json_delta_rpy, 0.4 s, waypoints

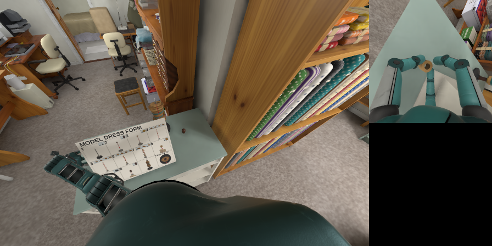R 599 365 848, 58 -28 -77, -4 -95 32, 23, tips 0 -22 152, 14 8 149, -19 11 151. Base. Head -24 52. Camera 98 -30 1543, 56 -25 -79, -41 -91 0

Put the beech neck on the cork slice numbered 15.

{"arm": {"position": {"x": 38.5, "y": 4.3, "z": 62.8}, "rotation": {"roll": 0.8, "pitch": 3.5, "yaw": -4.9}, "grip": 0.06, "thumb": {"thumb_x": 0.0, "thumb_y": 3.5, "thumb_z": -1.4}, "index": {"index_x": 0.5, "index_y": 0.1, "index_z": 0.0}, "middle": {"middle_x": 4.5, "middle_y": -2.5, "middle_z": -2.0}}}
